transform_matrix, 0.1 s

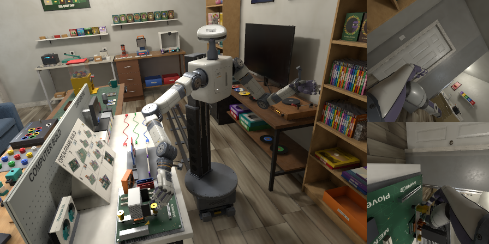R 452 -838 61, -10 -74 -67, 99 -14 0, 9, tips 14 29 124, 16 62 125, 7 43 71, -10 40 63, -21 39 56. L 621 32 352, -2 -98 17, -98 -1 -19, 96, tips 15 12 123, 21 -106 124, 4 -106 125, -13 -107 122, -28 -104 102. Base. Camera 1053 -1179 740, -68 59 -43, 68 73 -8
right matrix: 0.095 0.990 -0.105 0.452 0.661 -0.141 -0.737 -0.838 -0.744 0.001 -0.668 0.061; gripper: 0.009; thumb: 0.014 0.029 0.124; index: 0.016 0.062 0.125; middle: 0.007 0.043 0.071; ring: -0.010 0.040 0.063; little: -0.021 0.039 0.056
left matrix: -0.190 -0.981 -0.021 0.621 0.173 -0.012 -0.985 0.032 0.966 -0.191 0.172 0.352; gripper: 0.096; thumb: 0.015 0.012 0.123; index: 0.021 -0.106 0.124; middle: 0.004 -0.106 0.125; ring: -0.013 -0.107 0.122; little: -0.028 -0.104 0.102
base: 0.000 0.000 0.000

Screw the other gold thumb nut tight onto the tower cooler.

right matrix: 0.208 0.950 -0.231 0.453 0.634 -0.311 -0.708 -0.838 -0.744 0.001 -0.668 0.061; gripper: 0.000; thumb: 0.019 0.063 0.109; index: 0.021 0.030 0.109; middle: 0.007 0.043 0.068; ring: -0.010 0.040 0.060; little: -0.021 0.039 0.054
